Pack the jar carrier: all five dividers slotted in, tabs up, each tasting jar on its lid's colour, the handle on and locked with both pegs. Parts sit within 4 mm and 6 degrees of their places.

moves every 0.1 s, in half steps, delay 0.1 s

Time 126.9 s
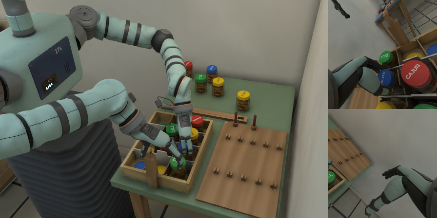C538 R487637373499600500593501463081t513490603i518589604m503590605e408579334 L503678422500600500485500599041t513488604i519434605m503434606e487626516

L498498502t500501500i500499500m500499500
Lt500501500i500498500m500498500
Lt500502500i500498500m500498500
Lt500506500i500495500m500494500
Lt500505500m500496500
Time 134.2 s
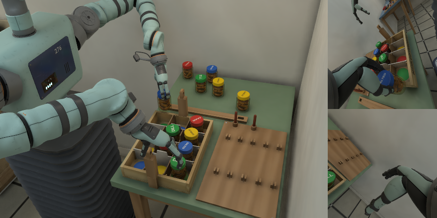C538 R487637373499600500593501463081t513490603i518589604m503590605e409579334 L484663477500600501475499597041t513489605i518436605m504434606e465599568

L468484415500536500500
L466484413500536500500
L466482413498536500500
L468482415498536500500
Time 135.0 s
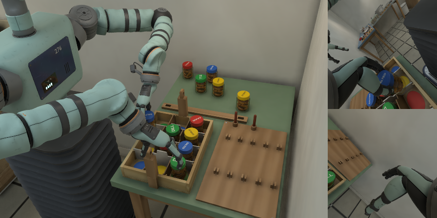C538 R487637373499600500593501463081t513490603i518589604m503590605e409579334 L470658439500600501532499595041t513489605i518436605m504434606e488612532

L469486420498536500500
L474494435498528500500
L481502454500520500500
L488502478498510500500
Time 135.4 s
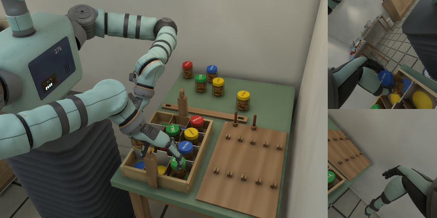C538 R487637373499600500593501463081t513490603i518589604m503590605e409579334 L464656421500600501556499583041t513489605i518436605m504434606e491614510

L494498497498502500500
hold
hold
hold
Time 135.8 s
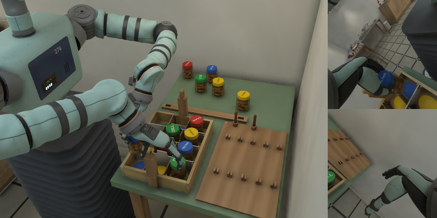C538 R487637373499600500593501463081t513490603i518589604m503590605e408579334 L463657418500600501559500580041t513489605i518436605m504434606e491615506

hold
L502496502
hold
hold
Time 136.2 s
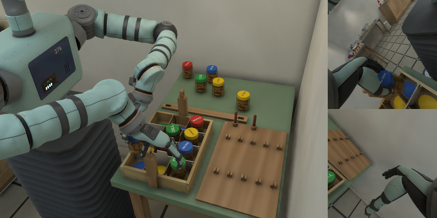C538 R487637373499600500593501463081t513490603i518589604m503590605e408579334 L463657418500600500559500581041t513489605i518436605m504434606e491615507

hold
L497532504
L495568505
L495580503
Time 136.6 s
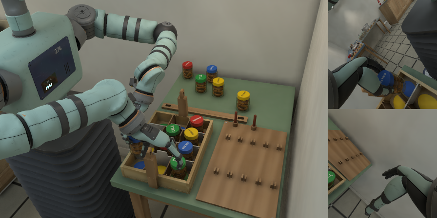C538 R487637373499600500593501463081t513490603i518589604m503590605e408579334 L463660418500600501559500581041t513489605i518436605m504434606e491617507

L498576502
L498554502
L497532504t502480496i499512498m500508498
L497514504t500493499i500504499m500503499
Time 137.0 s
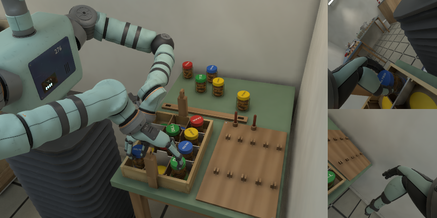C538 R487637373499600500593501463081t513490603i518589604m503590605e408579334 L463676418500600500559500581041t513489605i518436605m504434606e487627507

L498502502t500501500i500499500m500499500
Li500499500
Lt500501500i500498500m500498500
Lt500501500i500498500m500497500
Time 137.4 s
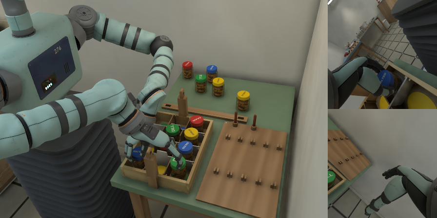C538 R487637373500600500593501463081t513490603i518589604m503590605e408579334 L463679419500600500559500581045t513491605i519434605m504433606e487629508

Lt500505500i500494500m500494500
Lt499505500i499494500
Lt499502500m500497500
L500494502
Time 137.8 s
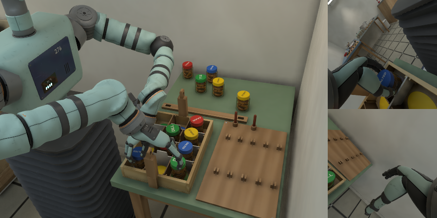C538 R487637373499600500593501463081t513490603i518589604m503590605e408579334 L463679418500600500559500581054t513495605i518429605m503428606e487629508

L503468505t500499500
L509440510500496500500t500502500i500497500m500497500
L534442528500486500500t500503500i500496500m500496500
L565460547500476500500
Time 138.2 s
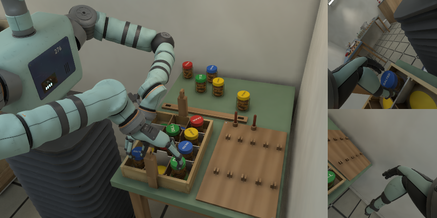C538 R487637373499600500593501463081t513490603i518589604m503590605e408579334 L464672419500600500558500581056t512495605i518427605m503426606e488624509

L579476560500470500500
L583488563500468500500
L585494561500470500500
L583496561500470500500
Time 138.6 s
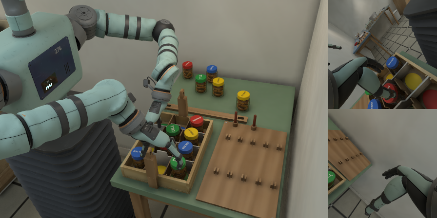C538 R487637373499600500593501463081t513490603i518589604m503590605e408579334 L481666431500600500539500592061t512498605i518424605m503423606e489618524

L583498561500468500500
L583498561500468498500
L583498559500468498500
L583498561500468500500
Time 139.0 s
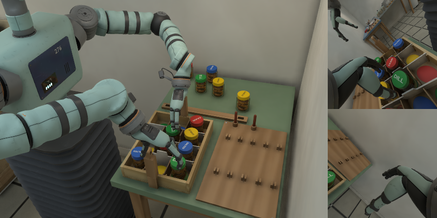C538 R487637373499600500593501463081t513490603i518589604m503590605e408579334 L500666444500600500516500599062t512498605i518424605m503423606e486615537

L583496561500468500500
L583498561502468498500
L583498559502470498500
L581496558500470498500
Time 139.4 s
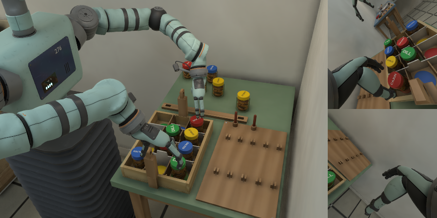C538 R487637373499600500593501463081t513490603i518589604m503590605e408579334 L519666458499600500492500600062t512498605i518424605m503423606e483613544

L581498560500468498500
L583498559500468498500
L583498559500468498500
L581500558500468500500
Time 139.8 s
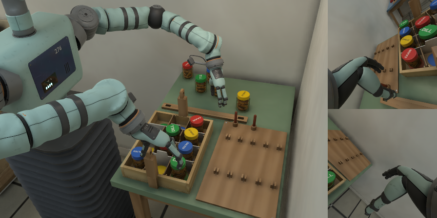C538 R487637373499600500593501463081t513490603i518589604m503590605e408579334 L538667471500600500468500595062t512498605i518424605m503423606e482612546

L581502558500468498500
L582502556500468498500
L573510551500472498500
L560520542502478498500
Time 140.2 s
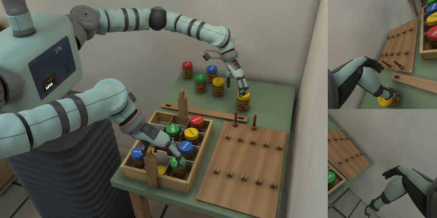C538 R487637373499600500593501463081t513490603i518589604m503590605e408579334 L557667485499600499446500584062t512498605i518424605m503423606e484613542

L534526524502486498500
L509528506
L498518498
hold
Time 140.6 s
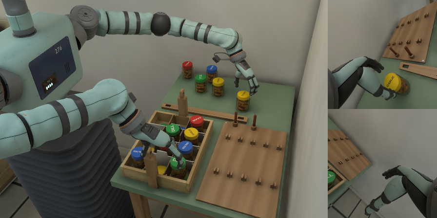C538 R487637373499600500593501463081t513490603i518589604m503590605e408579334 L566674491499600499437500578062t512498605i518424605m503423606e486617536

hold
hold
hold
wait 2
L494494497
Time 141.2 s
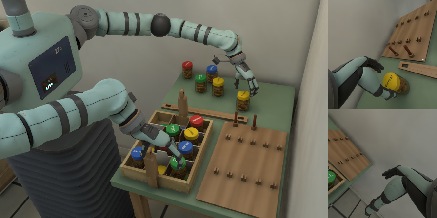C538 R487637373499600500593501463081t513490603i518589604m503590605e408579334 L566675491500600500437500578062t512498605i518424605m503423606e486617535

hold
hold
hold
L496516501t500495500i500505500m500505500
L494532501
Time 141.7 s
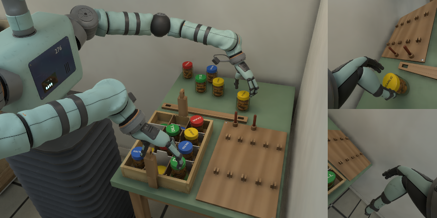C538 R487637373499600500593501463081t513490603i518589604m503590605e408579334 L566674490500600500437500578062t512498605i518424605m503423606e486617536

L494526499i500505500m500505500
L496514499t500496500i500505500m500505500
Lt500496500i500505500m500505500
Lt500496500i500505500m500505500
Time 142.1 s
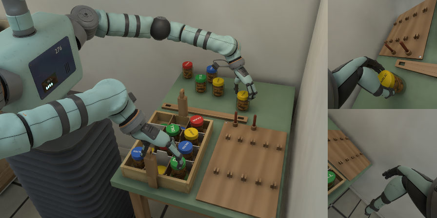C538 R487637373499600500593501463081t513490603i518589604m503590605e408579334 L565680490500600500437500578051t513493605i518430605m504429606e485620534

Lt500496500i500505500m500505500
L498496500t500501500i500505500m500503500
Lt500496500i500502500m500502499
Lt501486498i500507499m500504498
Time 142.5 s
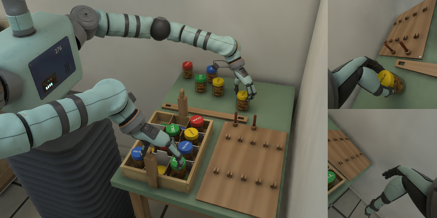C538 R487637373499600500593501463081t513490603i518589604m503590605e408579334 L565681490500600500437500578044t513491605i518435605m504434606e485621534

Lt502476496i500512498m500507498
Lt502474495i499514497m500508498
Lt502474494i499516496m500510498
Li499517496
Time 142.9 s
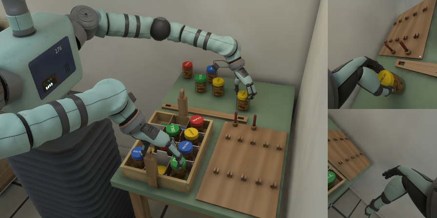C538 R487637373499600500593501463081t513490603i518589604m503590605e408579334 L565681490500600500437500578041t513489604i518435605m503434605e485621534

L496490499t501475494m501511498
L492464497t501478495i500514497m501509498
L486434489t500482497i500511498m501508498e502462525
L470418475t500479496i499513498
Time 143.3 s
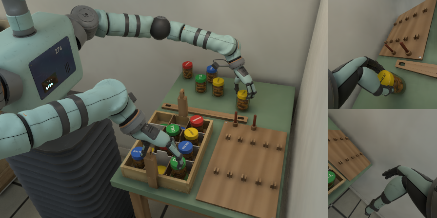C538 R487637373499600500593501463081t513490603i518589604m503590605e408579334 L565678490500600500437500578041t513489604i518436605m503434605e485619536

L452418459t501477495i499515497m500509498
L438432445t501474494i499516496m500510497
L429448437
L424462431
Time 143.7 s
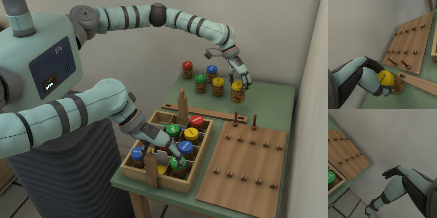C538 R487637373499600500593501463081t513490603i518589604m503590605e408579334 L556662482500600500437500578041t513489604i518436605m503434605e484609544

L424470431m501510498
L424476431
L421484428
L421486428
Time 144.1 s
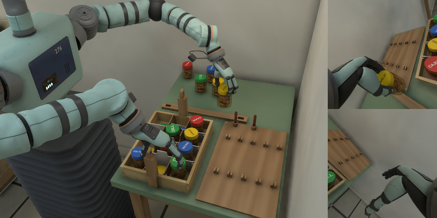C538 R487637373499600500593501463081t513490603i518589604m503590605e408579334 L540656467500600500437500577041t512489604i518436605m503434605e484604545

L421490430
L421492428
L423492428
L423494430500500500500
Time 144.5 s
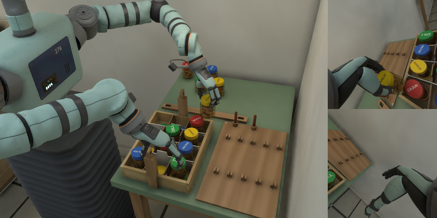C538 R487637373499600500593501463081t513490603i518589604m503590605e408579334 L523655451500600500437500578041t512489604i518436605m503434606e486604540

L421494430
L423496430
L423496430
L423494430500502500500
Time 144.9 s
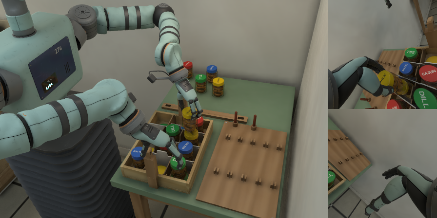C538 R487637373499600500593501463081t513490603i518589604m503590605e408579334 L506655435500600500437500577041t512489604i518436605m503434606e490607528

L422496432
L422496432e506502416
L426498435e500500415
L442504450
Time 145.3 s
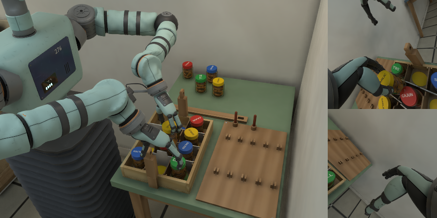C538 R487637373499600500593501463081t513490603i518589604m503590605e408579334 L489655419501600501437500578041t512489604i518436605m503434606e493608510

L461508467
L480506486t503474494
L494498499
hold
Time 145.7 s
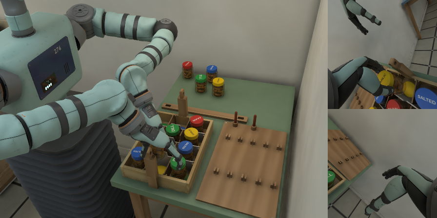C538 R487637372499600500593501463081t513490603i518589604m503590605e408579334 L480657411501600501437500578041t512489604i518436605m503434606e492609499

hold
hold
hold
L499498504
hold
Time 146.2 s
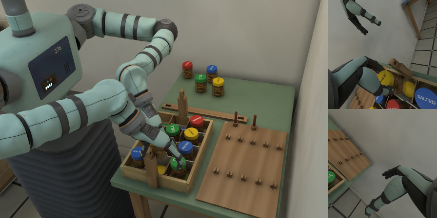C538 R487637373499600500593501463081t513490603i518589604m503590605e408578334 L480657411500600500437500578041t513489604i518436605m503435606e492609499

L499496504
hold
hold
hold
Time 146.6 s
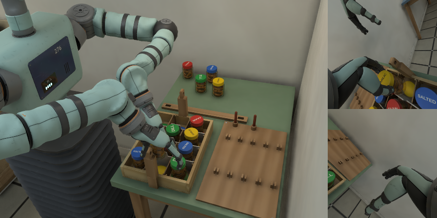C538 R487637373499600500593501463081t513490603i518589604m503590605e408578334 L480657411500600500437500578041t513489604i518436605m503435606e492610500

L496532501
L494566499
L496578499
L500574502
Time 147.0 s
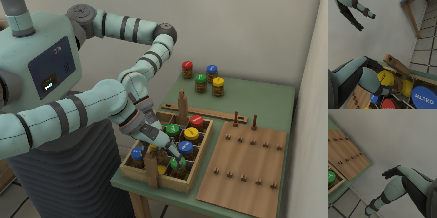C538 R487637373499600500593501463081t513490603i518589604m503590605e408579334 L480665411500600501437500578041t513489604i518436605m503435606e490615500

L499554504
L497532504t501480496i499512498m501508498
L498512502t500493500i500504500m500503500
L498502502t500501500i500499500m500499500
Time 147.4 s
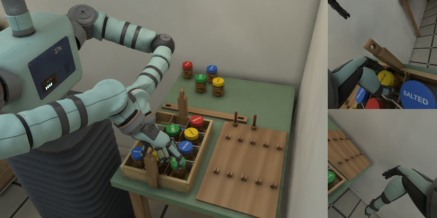C538 R487637373499600500593501463081t513490603i518589604m503590605e408578334 L480678411500600500437500578041t513489604i518436605m504435606e488624500

Lt500501500i500499500m500499500
Lt500501500i500498500m500498500
Lt500502500i500498500m500497500
Lt500504500i500494500m500495500
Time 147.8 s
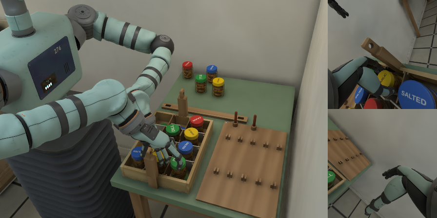C538 R487637373499600500593501463081t513490603i518589604m503590605e408579334 L479678411500600500438500578045t514492605i519434605m504433606e488624500

Lt499504500m500495500
Lt499502500i499496500
L498494502t499500500
L501468506
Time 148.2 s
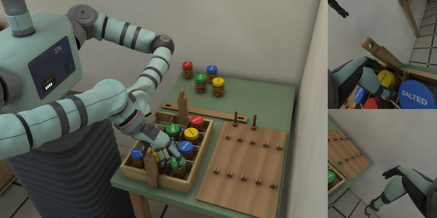C538 R487637373499600500593501463081t513490603i518589604m503590605e408579334 L480678411500600500437500578054t513495605i518429605m504428606e488624500

L508440513500498500500t500502500i500496500m500497500
L528442537500490500500t500503500m500496500
L552460564500484500500i500496500e516462563
L564476578500482500500
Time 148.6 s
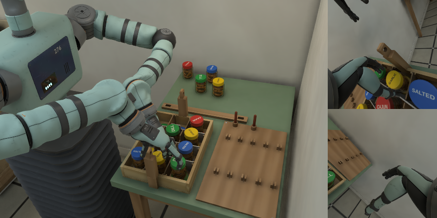C538 R487637372499600501593501463081t513490603i518589604m503590605e408578334 L483669415500600500435500576058t513496605i518425605m503425606e490618504

L567486582500482500500i500499500
L567492582500482500500
L567496582500480500500
L565498582500480500500
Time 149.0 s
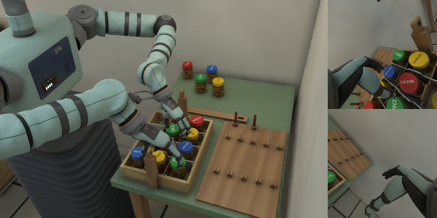C538 R487637373499600500593501463081t513490603i518589604m503590605e408579334 L498666432500600500425500566061t513498605i518424606m503424606e491613522

L563498582500482500500
L561498583502482498500
L558498587502480498500e480476558
L556498589500480500500e479472555
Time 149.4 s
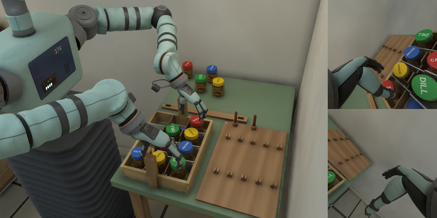C538 R487637373499600500593501463081t513490603i518589604m503590605e408579334 L513666451500600500416500555062t513498605i518424606m503424606e487609537

L552498590500480500500e475478553
L549496593500480500500
L547496593500482498500
L543498594500482498500
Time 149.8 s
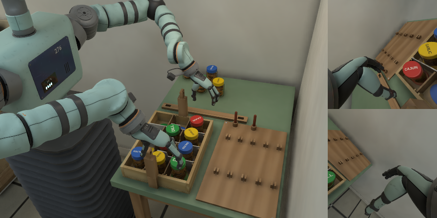C538 R487637373499600500593501463081t513490603i518589604m503590605e408578334 L525666471500600500409500541062t513498605i518424606m503424606e481604550

L539498596500480500500
L538496598500480500500
L536496597502482500500
L534500597502482500500
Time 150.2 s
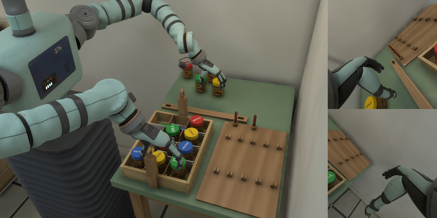C538 R487637373499600500593501463081t513490603i518589604m503590605e408579334 L535666493500600499404500527062t513498605i518424606m503424606e474599560

L534502597500480498500
L530512588500482498500
L525522571500486500500
L513528541
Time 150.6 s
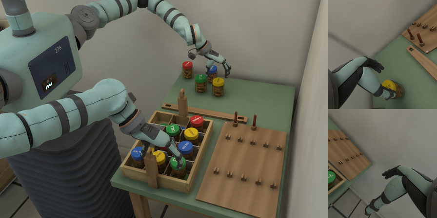C538 R487637373499600500593501463081t513490603i518589604m503590605e408579334 L542668514500600499401500514062t513498605i518424606m503424606e469597565

L502528512
L498516500
hold
hold
